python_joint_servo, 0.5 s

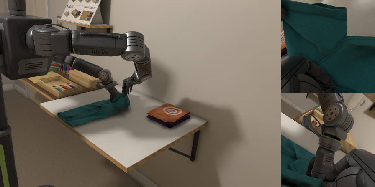R joints 93 40 -128 80 -16 39 93, 529 -144 918, -8 19 -98, 21 96 17, 0, tips 13 38 105, 19 44 106, 3 41 106, -10 38 102, -24 40 92. L joints 59 10 -88 63 72 -44 -17, 529 -58 801, -4 10 -99, -37 92 11, 0, tips 13 -40 102, 19 -49 107, 4 -39 102, -11 -48 103, -25 -48 93. Torso joints 781. Base. Camera -318 -1037 1385, 69 63 -35, 69 -72 7
right.servo_j([1.627, 0.702, -2.239, 1.398, -0.285, 0.675, 1.627])
right.gripper.move(0.000)
right.move_thumb(0.013, 0.038, 0.105)
right.move_index(0.019, 0.044, 0.106)
right.move_middle(0.003, 0.041, 0.106)
right.move_ring(-0.010, 0.038, 0.102)
right.move_little(-0.024, 0.040, 0.092)
left.servo_j([1.027, 0.173, -1.529, 1.096, 1.264, -0.762, -0.294])
left.gripper.move(0.000)
left.move_thumb(0.013, -0.040, 0.102)
left.move_index(0.019, -0.049, 0.107)
left.move_middle(0.004, -0.039, 0.102)
left.move_ring(-0.011, -0.048, 0.103)
left.move_little(-0.025, -0.048, 0.093)
torso.move(0.781)
base.move(0.000, 0.000, 0.000)

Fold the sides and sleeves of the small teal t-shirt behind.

right.servo_j([1.627, 0.702, -2.239, 1.397, -0.286, 0.676, 1.627])
right.move_thumb(0.019, 0.078, 0.077)
right.move_index(0.015, 0.019, 0.092)
right.move_middle(0.004, 0.028, 0.098)
left.gripper.move(0.025)
left.move_thumb(0.013, -0.020, 0.104)
left.move_index(0.018, -0.058, 0.105)
left.move_middle(0.003, -0.058, 0.106)
left.move_ring(-0.011, -0.057, 0.102)
left.move_little(-0.023, -0.060, 0.092)
